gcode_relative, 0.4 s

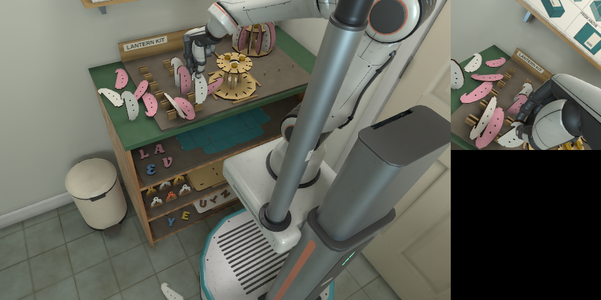R 481 127 1058, 0 1 -100, 100 1 0, 1, tips 22 56 176, 33 79 178, 9 77 178, -14 60 80, -31 59 73. Base. Camera -336 526 1699, 55 -37 -75, -49 -87 7

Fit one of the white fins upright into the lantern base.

G91 G1 X-1.5 Y-15.3 Z0.5 A-0.1 B-0.5 C-4.5 S0.0
